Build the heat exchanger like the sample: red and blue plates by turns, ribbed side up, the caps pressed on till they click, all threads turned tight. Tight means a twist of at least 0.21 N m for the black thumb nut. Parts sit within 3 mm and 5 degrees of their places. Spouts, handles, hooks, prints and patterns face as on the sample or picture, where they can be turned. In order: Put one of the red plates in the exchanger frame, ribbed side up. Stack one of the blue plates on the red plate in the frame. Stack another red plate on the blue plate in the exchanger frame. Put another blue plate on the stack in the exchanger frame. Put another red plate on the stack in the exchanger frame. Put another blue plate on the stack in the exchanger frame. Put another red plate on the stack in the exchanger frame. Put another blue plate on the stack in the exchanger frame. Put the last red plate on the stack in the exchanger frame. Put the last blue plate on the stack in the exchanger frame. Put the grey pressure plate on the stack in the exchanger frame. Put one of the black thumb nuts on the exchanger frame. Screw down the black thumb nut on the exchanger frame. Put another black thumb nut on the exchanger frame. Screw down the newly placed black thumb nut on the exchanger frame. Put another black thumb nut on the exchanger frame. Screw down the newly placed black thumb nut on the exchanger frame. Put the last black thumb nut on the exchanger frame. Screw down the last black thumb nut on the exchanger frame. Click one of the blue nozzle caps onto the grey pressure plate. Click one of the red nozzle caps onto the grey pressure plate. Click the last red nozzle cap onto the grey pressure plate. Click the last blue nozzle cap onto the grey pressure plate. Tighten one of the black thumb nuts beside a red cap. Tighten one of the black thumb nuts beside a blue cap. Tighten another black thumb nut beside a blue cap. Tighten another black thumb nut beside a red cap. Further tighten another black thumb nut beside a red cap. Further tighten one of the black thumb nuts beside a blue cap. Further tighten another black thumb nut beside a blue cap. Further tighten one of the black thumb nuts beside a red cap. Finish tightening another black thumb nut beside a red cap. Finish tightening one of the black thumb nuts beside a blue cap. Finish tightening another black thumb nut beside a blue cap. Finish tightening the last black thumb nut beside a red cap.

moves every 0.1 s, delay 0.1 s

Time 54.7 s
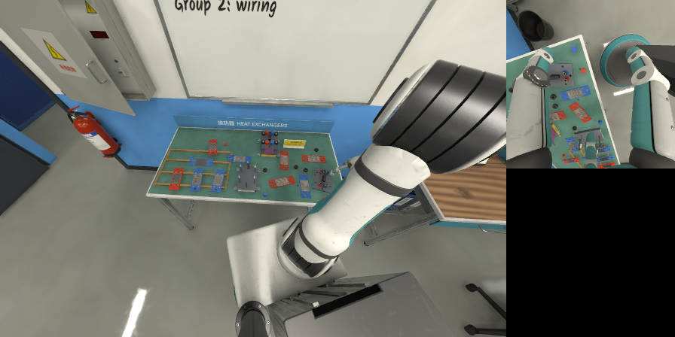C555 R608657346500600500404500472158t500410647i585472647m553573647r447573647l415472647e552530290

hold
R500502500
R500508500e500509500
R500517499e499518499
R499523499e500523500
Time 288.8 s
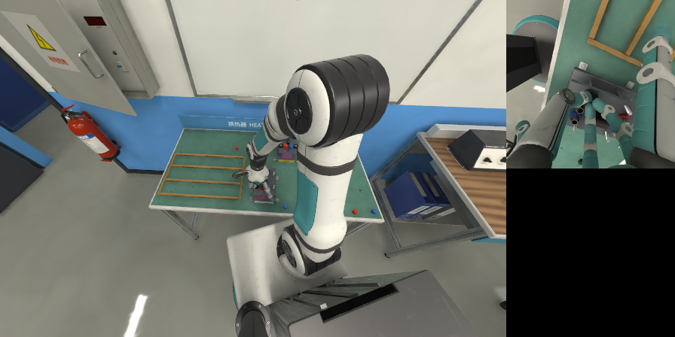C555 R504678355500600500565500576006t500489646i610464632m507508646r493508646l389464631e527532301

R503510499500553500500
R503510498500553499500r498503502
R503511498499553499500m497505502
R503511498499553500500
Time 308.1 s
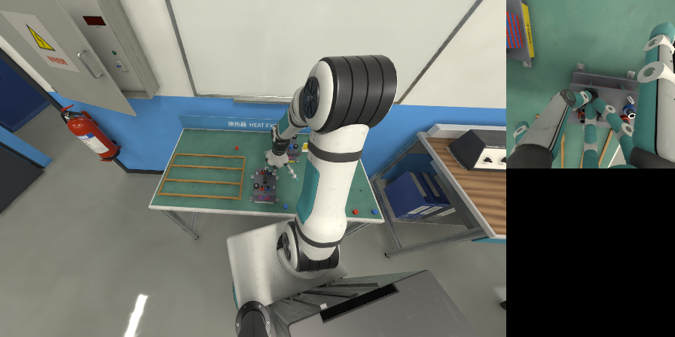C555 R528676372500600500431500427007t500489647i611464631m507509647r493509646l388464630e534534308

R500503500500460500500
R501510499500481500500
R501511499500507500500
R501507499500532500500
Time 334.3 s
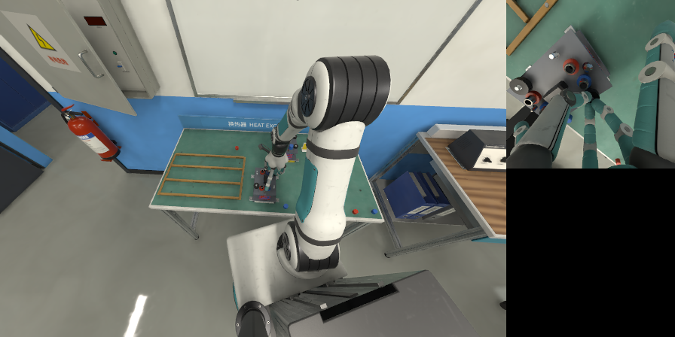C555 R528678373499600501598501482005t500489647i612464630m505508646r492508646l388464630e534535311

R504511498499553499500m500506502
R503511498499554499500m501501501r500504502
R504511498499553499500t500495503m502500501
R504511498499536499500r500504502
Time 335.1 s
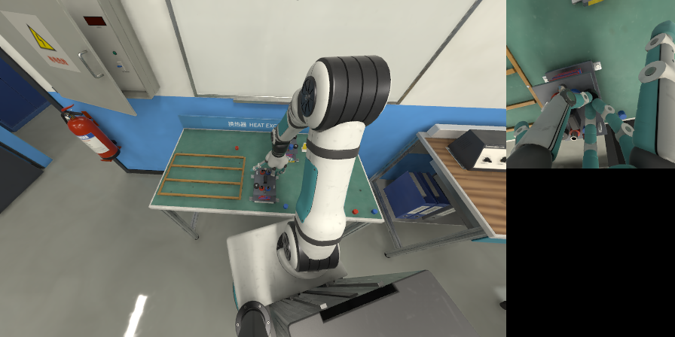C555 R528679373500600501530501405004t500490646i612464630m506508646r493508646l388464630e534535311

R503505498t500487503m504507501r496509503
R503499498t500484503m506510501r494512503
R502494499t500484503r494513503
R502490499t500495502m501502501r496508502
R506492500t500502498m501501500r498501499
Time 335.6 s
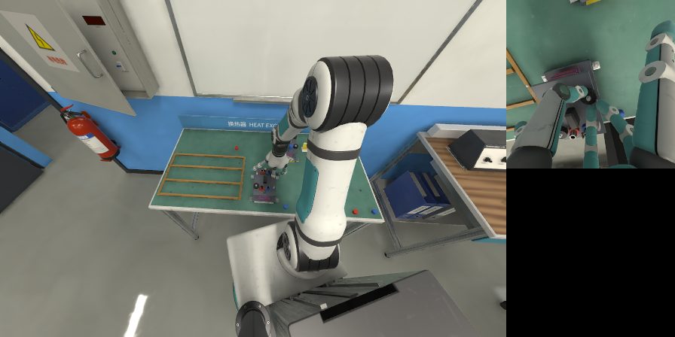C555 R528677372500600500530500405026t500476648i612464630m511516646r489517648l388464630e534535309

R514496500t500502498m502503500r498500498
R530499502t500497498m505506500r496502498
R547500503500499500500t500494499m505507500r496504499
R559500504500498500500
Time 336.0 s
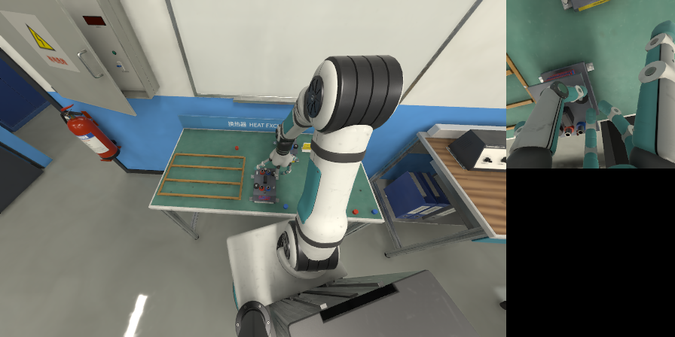C555 R535675373500600500530500404031t500476647i612464630m513518646r486519647l388464630e537534308

R564500505500498500500t500498500
R565500505500498500500m501501500
R566500505500498499500
R566500504500498499500
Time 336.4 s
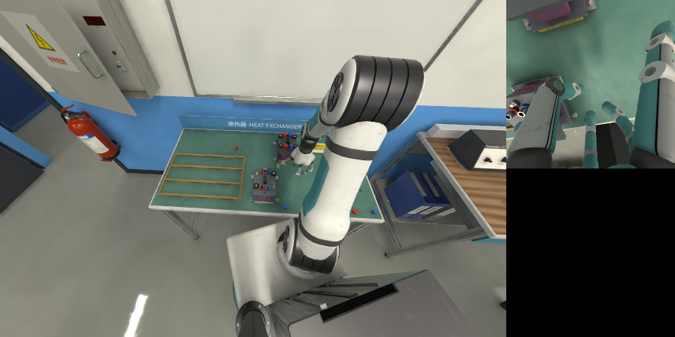C555 R561676375499600500532500405040t500472646i612464630m516523646r484523646l388464630e546536310

R565499504500498499500
R565500505500498499500
R563502505500498499500
R555512504500498499500
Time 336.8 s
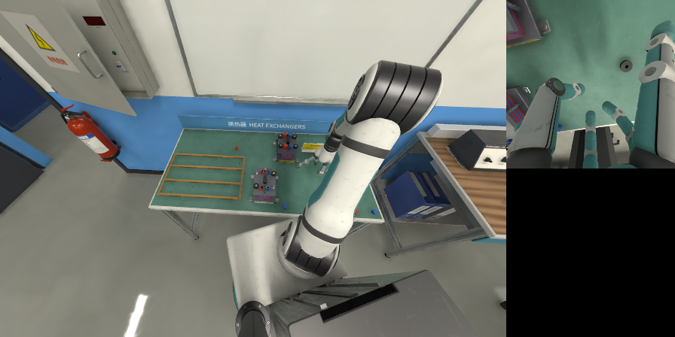C555 R589676377499600500535500406040t500472647i612464630m517523646r484523646l388464630e558540314

R545524503
R529534502
R514538501
R504530499
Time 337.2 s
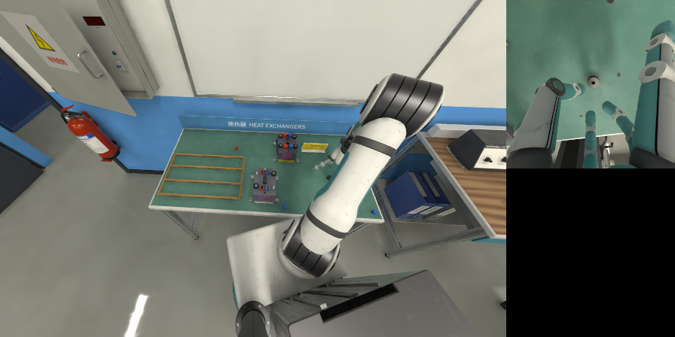C555 R608685379499600499537500407040t500472647i612464630m517523646r484523646l388464630e569549321

R500518499
R499508499
hold
R499499499501499500500
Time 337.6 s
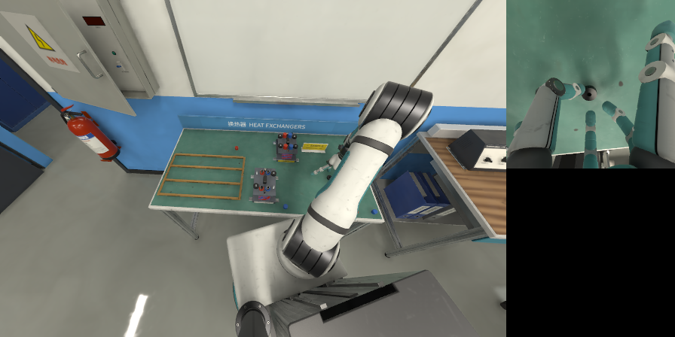C555 R610695379500600499537500407040t500472647i612464630m517523646r484523646l388464630e573554325

hold
R499499499500500500500
hold
hold
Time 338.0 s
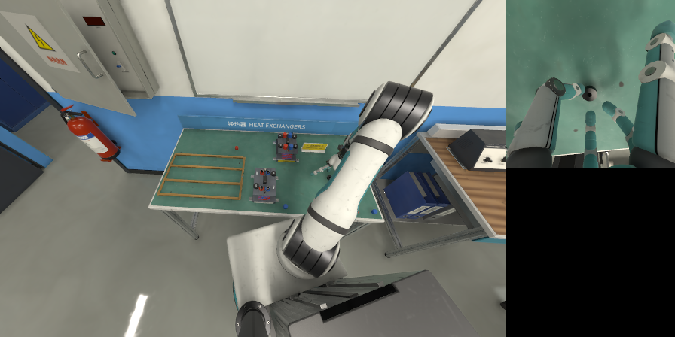C555 R610695379500600500538500407040t500472647i612464630m517523646r484523646l388464630e573554325

hold
hold
hold
R499499499
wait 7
R499503499
R499508498
R499511498
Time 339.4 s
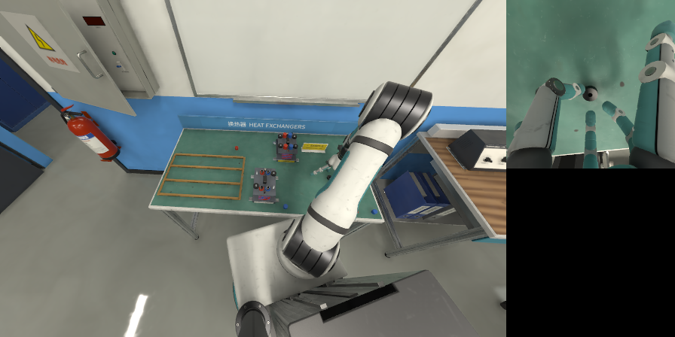C555 R609695379500600500538500407040t500472647i612464630m517523646r484523646l388464630e573554326

R499512498
R499510499
R500507499t500502500i501500499m499499500r501499500
R500504499t500505500m497496500r503496500
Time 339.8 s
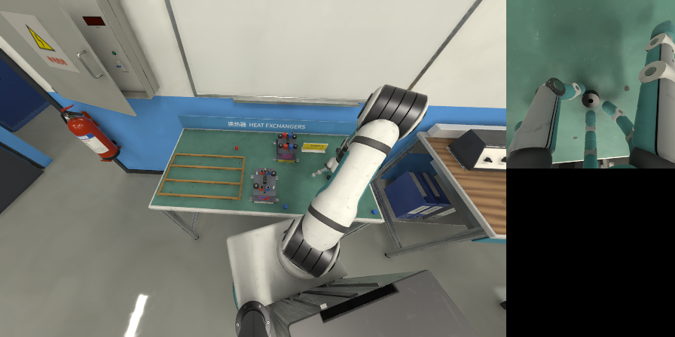C555 R609701379500600500538500407040t500472647i612464630m517523646r484523646l388464630e574557328

R499502499
R499500499t500505500m497496500r503496500
Rt500505500m497496500r503496500
R500499499t500505500m497496500r503496500
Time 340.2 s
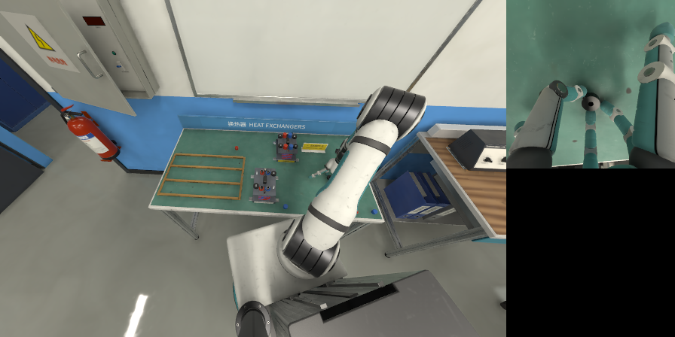C555 R609702379500600500538500407031t500477647i611464631m514520647r486519646l388464630e575558328

Rt500505500m497496500r503496500
Rt500502499m499498499r501498499
Rt500507496i500500499m496495497r504495497l501500501
R500498499t500512493i497501503m494491494r506492494l504501504
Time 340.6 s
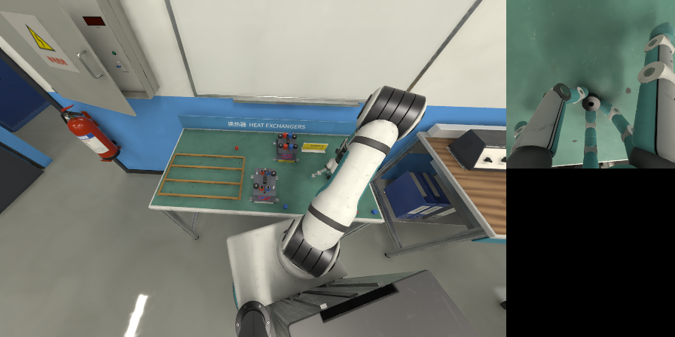C555 R609702379500600500538500407026t500479647i611464631m513517647r488517647l388464630e575558328

R500495499t500513493i494502505m493490494r507491494l507502506
R499490499t500513493i494502505m493490494r507490494l507502506
R499487499i494502504l506502505
R499484499i495502504l506502504
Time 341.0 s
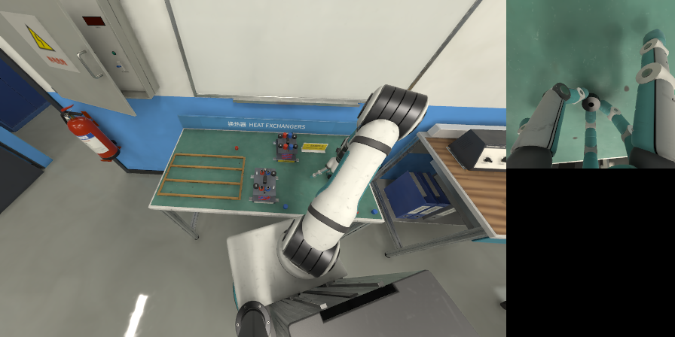C555 R609699379500600500538500407024t500481646i604466637m512517646r488516646l394466636e574557327

R500484499i496501503l505502503
R500490499i495501503l503501502
R500496499i498500501l506502503
Rl507502504
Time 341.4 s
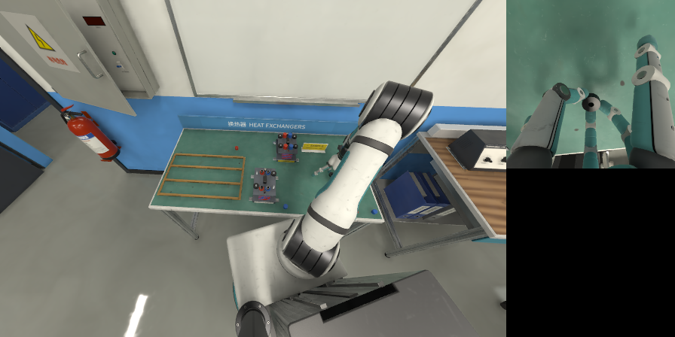C555 R609695379500600500538500407024t500481646i598468641m512517646r488516646l400468639e572554325

Ri498501501l506502503
R499498499l506502503
R496493498500498500500
R492485497500493500500i497501502l504501502
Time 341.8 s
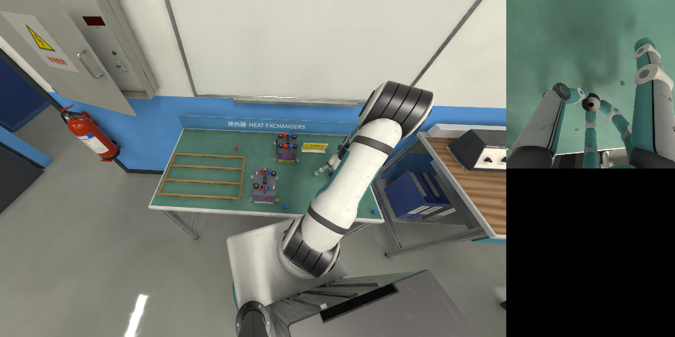C555 R609694379500600500538500407024t500481646i596469642m512517646r488516646l408470644e572554325

R483470494500483500500
R473459490501474500500
R464460487501468500500
R460469486500464500500
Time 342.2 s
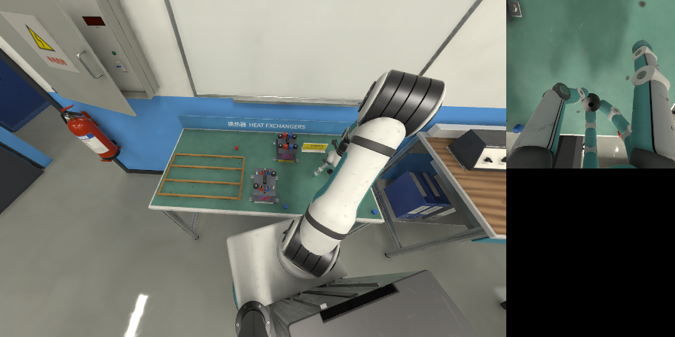C555 R600681376500600501563501422024t500481646i594469643m512517646r488516646l411471645e565545318

R460483487499462500500
R461494487499462500500
R461499487500463501500
R460500487500463501500
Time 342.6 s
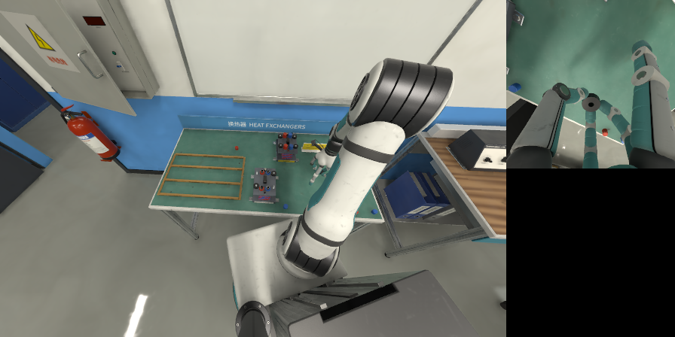C555 R583675370501600500595499469024t500481646i594469644m512517646r488516646l411471645e555537309

R460500486500462500500
R460499486500462500500
R461499487499463501500
R461499487499463501500
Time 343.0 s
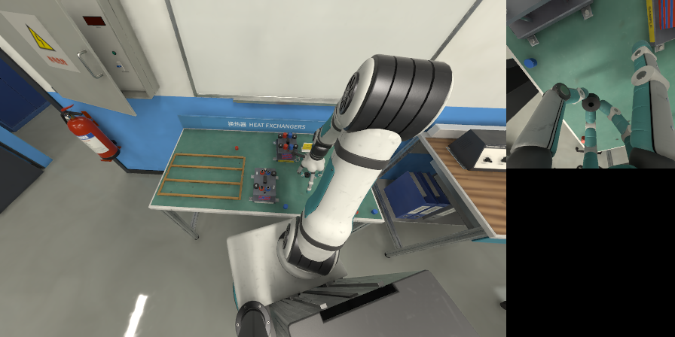C555 R566675365501600500597499525024t500481646i594469644m512517646r488516646l411471645e547533304

R461499487500462501500
R460500487500462501500
R460500487500463501500
R461499487500463501500
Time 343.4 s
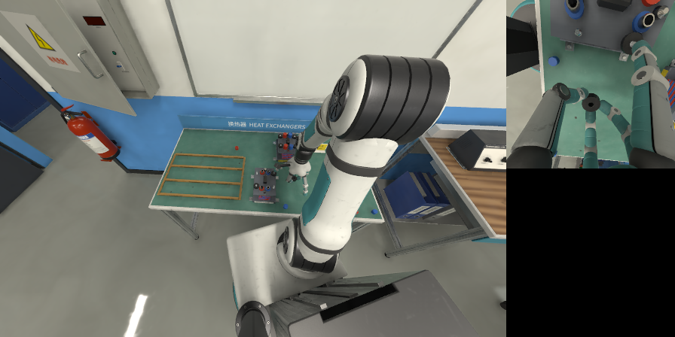C555 R548675359500600500568500573024t500481646i594469644m512517646r488516646l411471645e541531299

R462499487500463501500
R463499487500464500500
R469500489500470500500
R477500492500478501500
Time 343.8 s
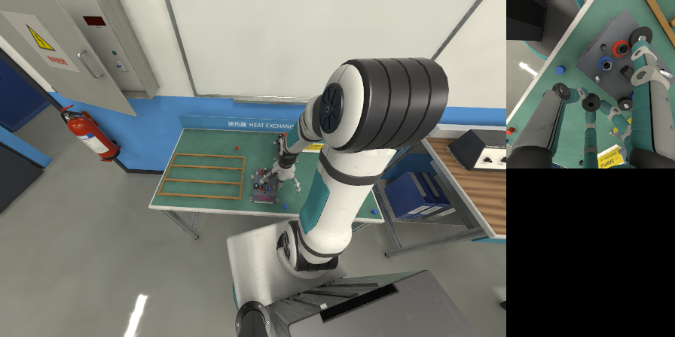C555 R532675354501600500520500598024t500481646i594469644m512517646r488516646l411471645e536530294

R487502495500487501500
R495504498500494501500
R499503499
hold
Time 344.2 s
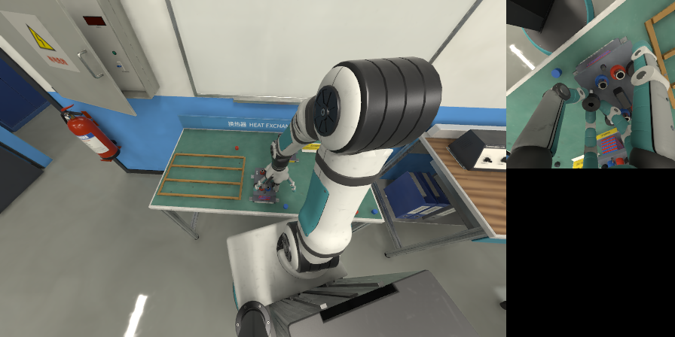C555 R526676352500600500503500600024t500481646i594469644m512517646r488516646l411471645e534530294

hold
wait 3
R502500500
hold
R501500500500499500500
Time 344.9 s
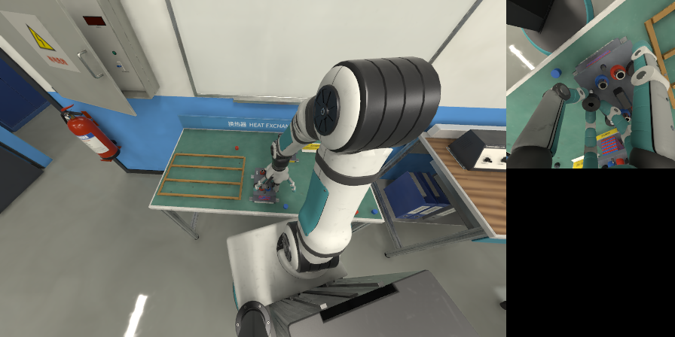C555 R527676352500600500503500600024t500481646i594469644m512517646r488516646l411471645e534530295

R501499500
R501499500500500500500
hold
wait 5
R500501499
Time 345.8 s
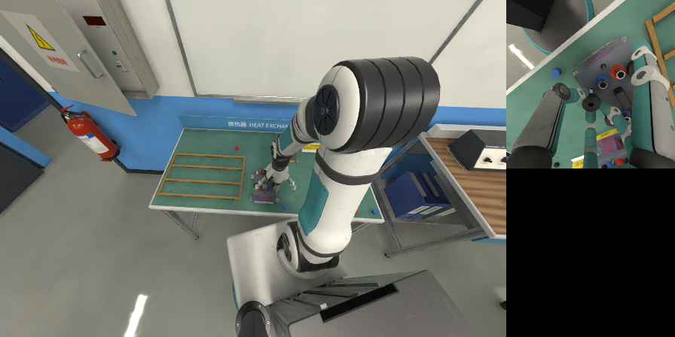C555 R527676353500600500502500600024t500481646i594469644m512517646r488516646l411471645e534530295

R500503499
R500503499
R501502500
R501502500
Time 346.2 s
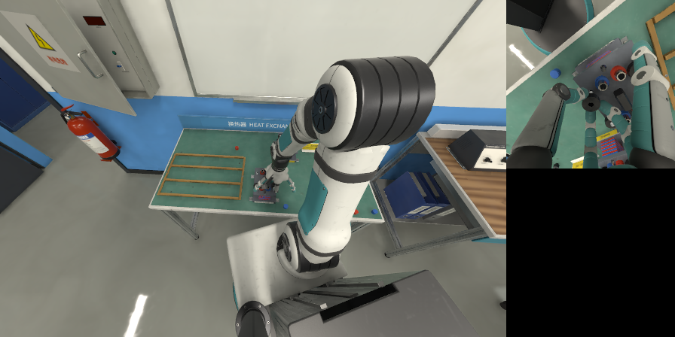C555 R526677352500600500502500600024t500481646i594469644m512517646r488516646l411471645e534530296

R501503499
R501504499
R501504500
R501505500
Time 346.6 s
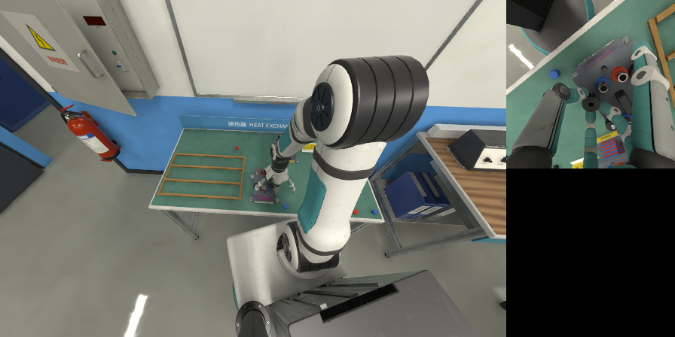C555 R527679352500600500502500600024t500481646i594469644m512517646r488516646l411471645e534531297

R501505499
R500504499
R500503499
hold
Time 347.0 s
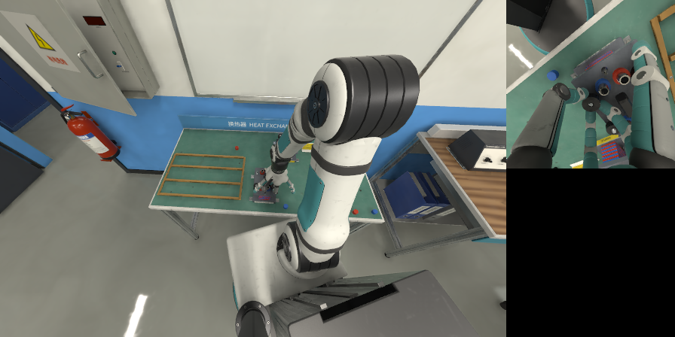C555 R526681352500600500503500600024t500481646i594469644m512517646r488516646l411471645e534531300

R501501499
hold
hold
R501499500
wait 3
R501500499t500508496m495493496r504494497
Rt500502499m499498499r501498499
Rt500499500m500501500r500501500
R501501499m500501500r500501500
Rt500499500m500501500r499501500
Rm501501500
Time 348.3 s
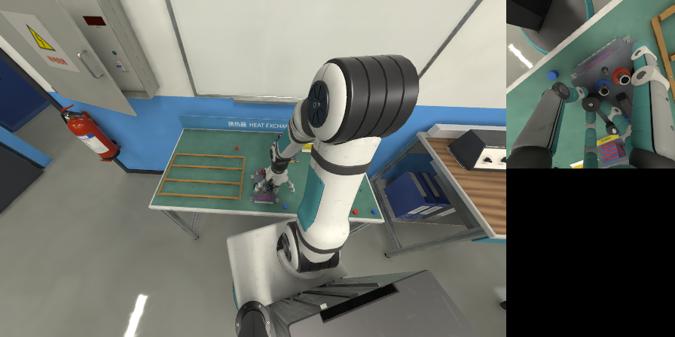C555 R526681353500600500502500600027t500479646i594469644m513518647r488518647l411471645e534532300

Rt500496500m502503500r497503500
Rm503503500
Ri503499498m502502500r498502500l496499498
Rt500498500i510497493l487496493
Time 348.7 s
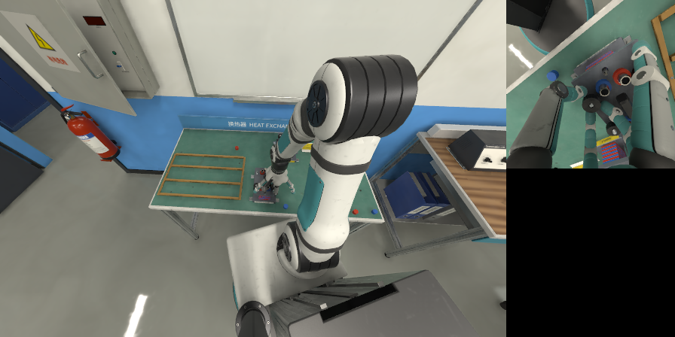C555 R527682352500600500502500600033t500476646i594469644m514520647r486520647l411471645e534532300

Ri511497493l487496492
R501498499i511496492l485495489
R501495500i510497492l489496491
R500488500i505498495l491497493
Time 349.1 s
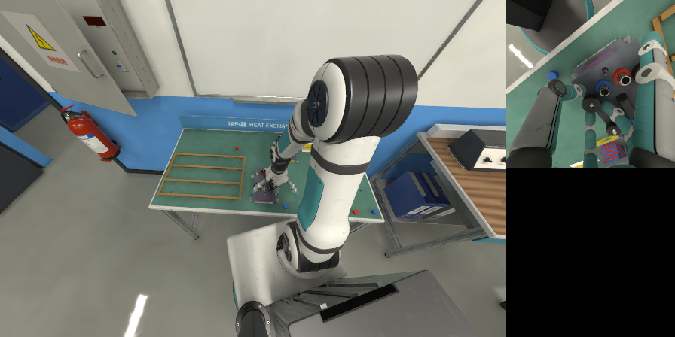C555 R527681352500600500502500600035t500474646i605466636m515521647r485520647l398467638e534531300

R500483501i506498494
R501487500i504499496l496499497
R501494500500494500500i502499498r500501500
R501498500500475500500i502499498
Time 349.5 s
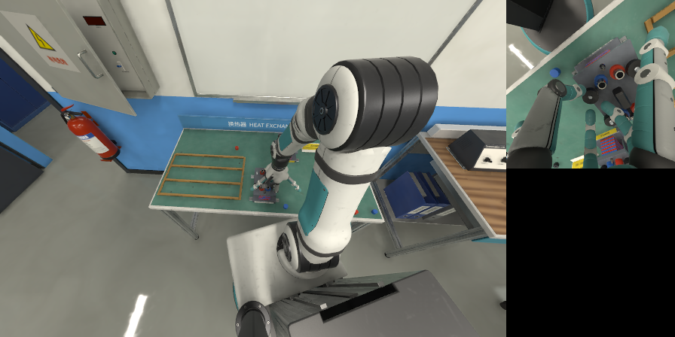C555 R526676353500600500502500600036t500474646i608465634m515521647r485520647l388464630e534530295

R500499500500457500500t500502500i505498495m498498500r502498500
R501500499500449500500t500506500m496495500r504495500
R501500499500448500500t500509500m494492500r506492500
R501500499500449500500t500511500m493491500r507491500
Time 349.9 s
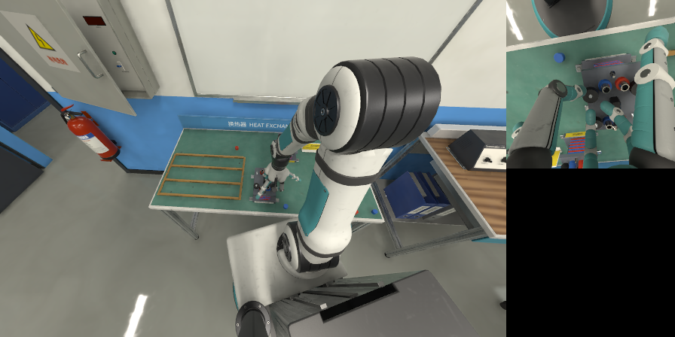C555 R526676353500600500450500587032t500476647i608465634m514520647r486519647l387463629e534530294

R501499500500449500500t500502499m499498499r501498499
R501499500500449500500t500506497i503499497m496495497r503495497l502501501
R500499500500449500500t500502500i504499496m498497500r501498500l500500499
R500500499500448500500r502497501l499500499
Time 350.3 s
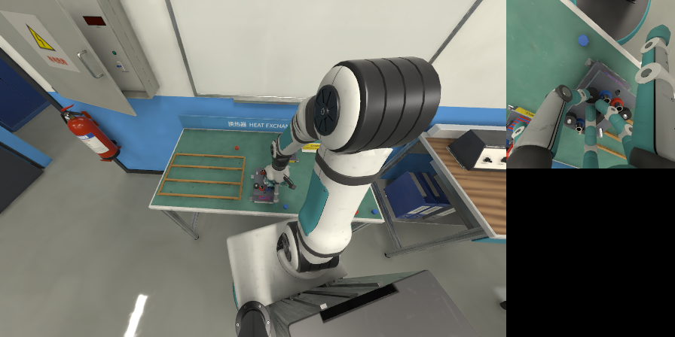C555 R526676353500600500404500528016t500484646i608465633m509513646r491513646l388464630e534530295

R501500499500448500500t500502502m499498501
R501500499500449500500t500503498m498497498r502497498l500500501
R501499499500449500500t500501500m499499500r501499500l500500501
R501499500500449500500
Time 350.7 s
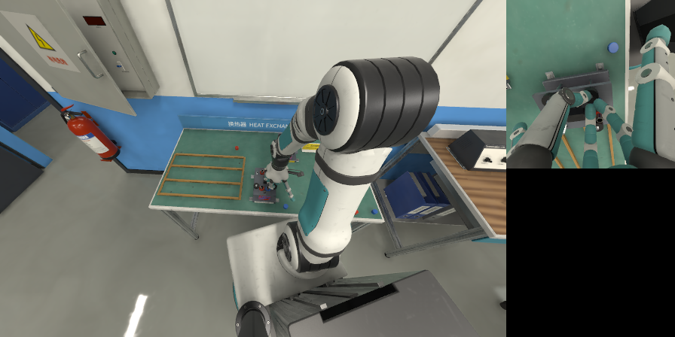C555 R526676353500600500412500453008t500488646i608465633m507510647r492510647l387463628e534530295

R501500500501449500500
R501500499500449500500
R501501499500455500500
R501507500500474501500
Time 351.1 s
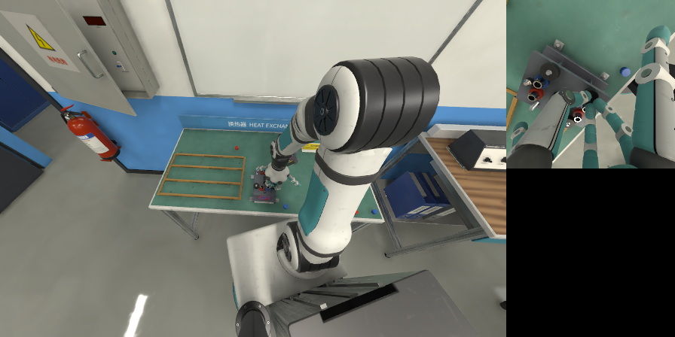C555 R526676353500600500469500405008t500488647i608465633m507510647r492510647l387464629e534530295

R501511500500498501500
R501508500500525500500
R501508500500544500500
R501508500500552500500
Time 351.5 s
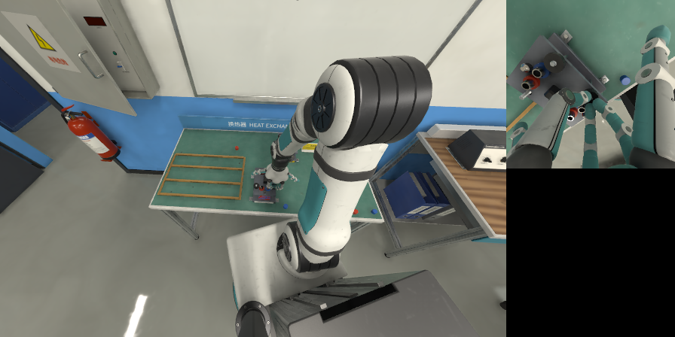C555 R526677353500600500476500403007t500488646i608465633m507509646r493509646l387464629e534530297

R501508500500553500500t500501500
R501507500500553500500r501500500
R501507500500553500500
R501508500500553500500
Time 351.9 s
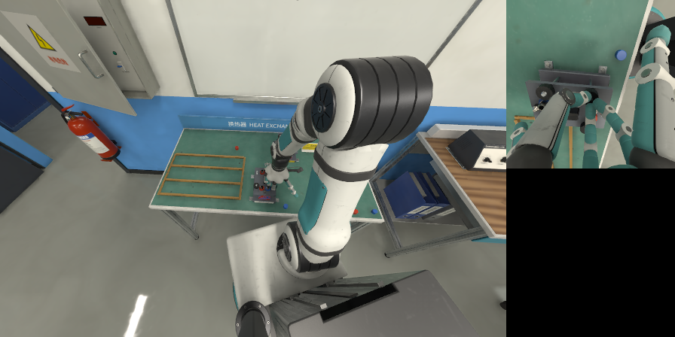C555 R526677353499600500416500446007t500488646i608465633m507509646r493509646l387464629e534530297

R501508500500553500500
R501508500499553500500
R501508500499553500500t500500501
R501508500499553500500m498502501
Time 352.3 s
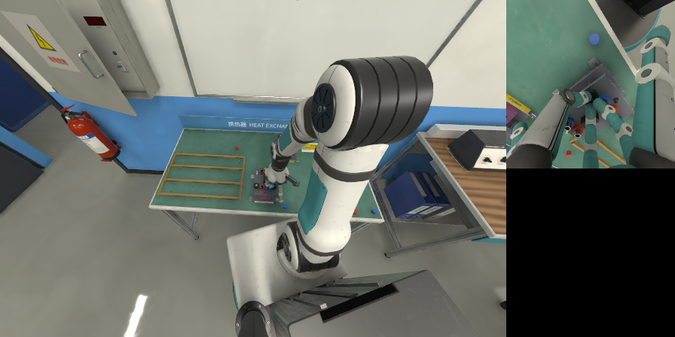C555 R526677353499600500402499521007t500489646i608465633m508509646r493509646l387464629e534530297

R501508499500553500500
R501508499500553500500m498502500
R501508500500553500500
R501508500499553500500m498502500
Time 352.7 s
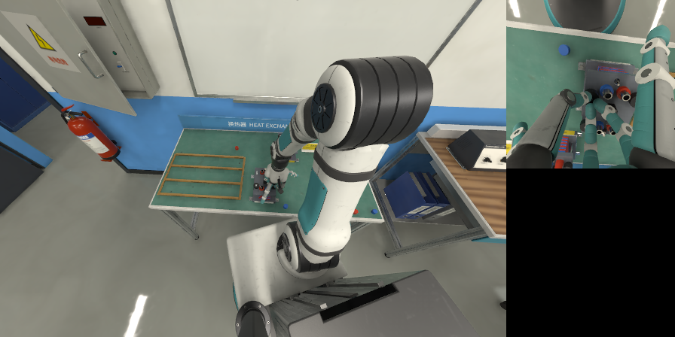C555 R526677353500600501445499583007t500489647i608465633m507509647r493510647l387464629e534530297

R501508500499553500500r500499500
R501508500500553500500t500499501m497501501
R501508499500553500500t500498501
R501508499500553500500
